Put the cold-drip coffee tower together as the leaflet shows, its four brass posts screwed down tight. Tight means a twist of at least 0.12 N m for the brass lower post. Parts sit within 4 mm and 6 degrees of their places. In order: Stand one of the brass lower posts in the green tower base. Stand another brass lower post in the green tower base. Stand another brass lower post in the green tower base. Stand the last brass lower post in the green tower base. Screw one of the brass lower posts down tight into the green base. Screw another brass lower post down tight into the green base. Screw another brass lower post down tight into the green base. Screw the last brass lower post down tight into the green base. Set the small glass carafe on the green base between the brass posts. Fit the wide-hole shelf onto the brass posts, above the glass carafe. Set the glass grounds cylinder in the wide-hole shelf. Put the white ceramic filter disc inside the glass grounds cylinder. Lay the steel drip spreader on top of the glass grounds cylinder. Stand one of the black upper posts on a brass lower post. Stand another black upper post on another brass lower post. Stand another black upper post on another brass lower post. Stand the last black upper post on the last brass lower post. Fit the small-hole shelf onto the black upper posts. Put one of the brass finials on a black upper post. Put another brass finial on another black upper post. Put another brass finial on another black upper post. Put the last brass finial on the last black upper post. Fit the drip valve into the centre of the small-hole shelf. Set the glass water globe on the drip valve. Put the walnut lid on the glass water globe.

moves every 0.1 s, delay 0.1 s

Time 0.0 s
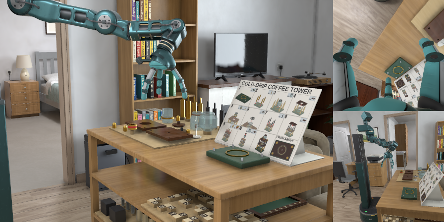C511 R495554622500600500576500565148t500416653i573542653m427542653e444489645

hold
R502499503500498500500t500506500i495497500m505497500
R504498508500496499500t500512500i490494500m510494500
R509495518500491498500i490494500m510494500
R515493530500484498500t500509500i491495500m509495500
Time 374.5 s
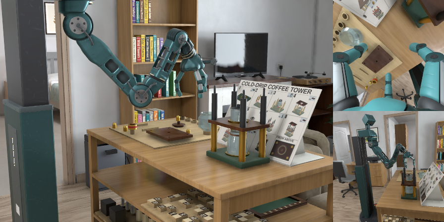C511 R524564672509599506434510425120t500432653i559534653m441534653e467562645

R470551536498489504500t500484498i516509497m484509497
R468551535497489504500t500487497i512507496m488507496
R470549530497490503500t500491497i507504497m493504497
R473546525498492503500t500494498
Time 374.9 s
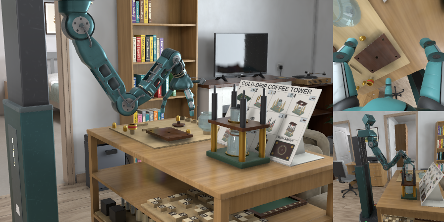C511 R513583685503600503445504417148t500414651i575543651m425543651e456568647

R480535518499494502500t500498499
R488523511499496501500t500501500
R495512504
R498505501
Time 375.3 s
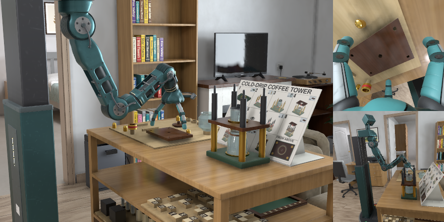C511 R505598693500600500453500412148t500409649i578545649m422545649e447571648

hold
hold
hold
R500508501
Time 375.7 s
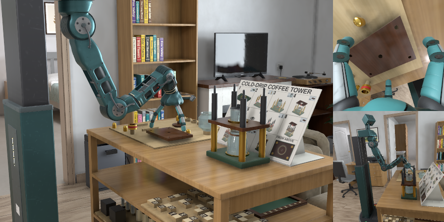C511 R504599694500600500453500412148t500410649i578545649m422545649e446572647

R500516502
R500522501
R500522500t500503502i498499501m503498502
R500516500501500500500t500506503i496498503m505497503
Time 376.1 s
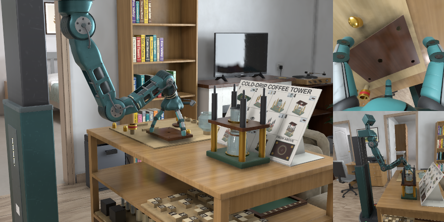C511 R504606694500600499453499412148t500410649i578545649m422545649e445572646

R500507500
R500502500i497498502m504497502
Rt500502501i496498502
Rt500500499i499499501m499500500
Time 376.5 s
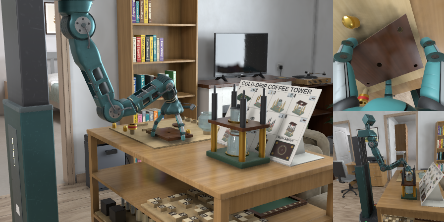C511 R504609694500600500453500412148t500416652i574543652m427542652e443573645

Rt500504501i490494504m509495504
Rt500512503i481489506m519489506
Rt500518504i473485505m527484506
Rm525486505
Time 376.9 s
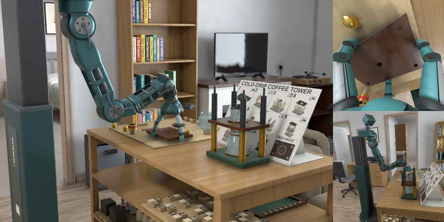C511 R504609694500600500453500412142t500418652i564537656m430541653e443573645

Rt500517504i481489503
hold
Ri482489503m523486505
Ri482489503m523486505
hold
R500499500i483489503m523485505
R500494500i483489503m522485505
R500485500i483489503m522485505
R501469500i483489503m522485505
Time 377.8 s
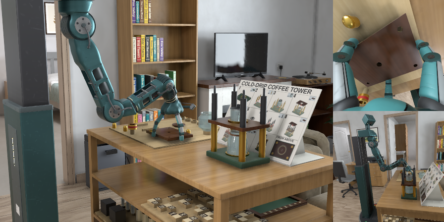C511 R504607694500600500453500412142t500418652i564537655m430541653e444573646

R502455499i483488503m522485505
R508448496i483488503m522484505
R516450492i483488503m522484505
R528453485i483488503m521484505
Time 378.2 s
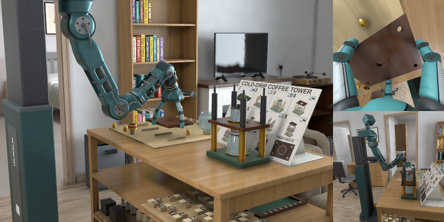C511 R505592694500600501453501412142t500418652i564537655m430541653e449570649

R537455479i483488503m521484505
R543455472i483488503m521484505
R545454468i483488503m521483505
R544455465i483487503m521483505
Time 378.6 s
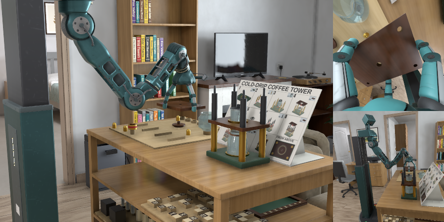C511 R519573686500600500453500412142t500418652i564537655m430541653e466560650

R541457463i483487503m521483505
R539458461i483487503m520483505
R538458459i483487503m520483505
R538460454501500500500i484487503m520482505
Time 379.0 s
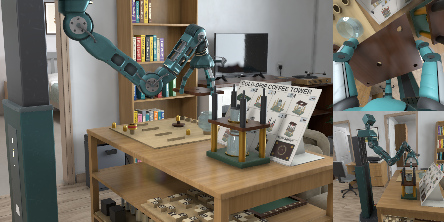C511 R537555670499600500453500412142t500418652i564537655m430541653e484546645

R537464449i484487503m520482505
R536473445t499518504i484487503m520482505
R534482443t499518504i484486503m520482505
R531490441499500499500t499518504i484486503m519482505
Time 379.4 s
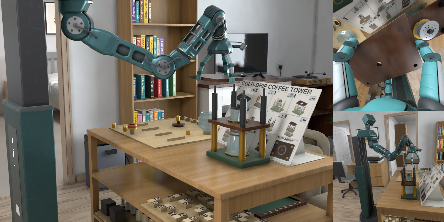C511 R552541650499600501453501412142t500418653i564537655m430541653e496528632

R528494439t499517504i484486503m519481505
R524498440t499517504i484486503m519481505
R520501444t499518504i484486503m519481505
R513503460t499518504i484486503m519481505
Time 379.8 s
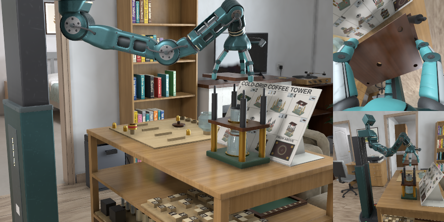C511 R565539622499600501453500411142t500418653i564537655m430541653e500511614

R507504477t499518504i484486503m519481505
R502503492t499518504i484486503m519481505
Rt499518504i485486503m519481505
R500499502500500500500t499518504i485486503m518481505
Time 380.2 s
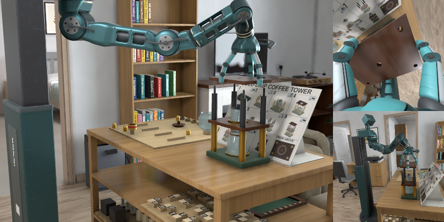C511 R568540613500600501453500412142t500418653i564537655m430541653e500508611

R500499501t499518504i485486503m518481505
Rt499519504i485486503m518481505
Rt499519504i485486503m518481505
Rt499519504i485486503m518480505
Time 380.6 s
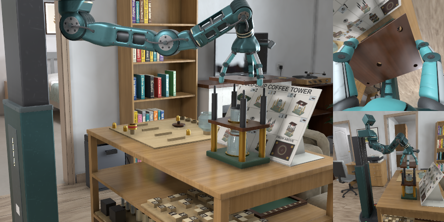C511 R568540613499600501453500412142t500418653i564537655m430541653e500508611

Rt499519504i485486503m518480505
Rt499519504i485486503m518480505
Rt499519504i486486503m518480505
R499500500t499519504i486486503m518480505
R499505500t499519504i486486503m518480505
R499509501t499519504i486486503m518480505
